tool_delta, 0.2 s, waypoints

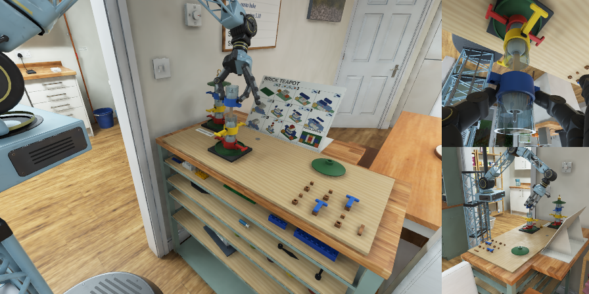R 45 216 810, -16 83 -54, 96 0 -29, 51, tips 0 -38 175, 30 99 175, 0 36 177, -30 99 175. Camera 471, 0 48 88, 100 -1 0

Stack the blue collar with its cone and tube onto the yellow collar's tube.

R516501523501499500485t500527491i500500500m500460485r500500500
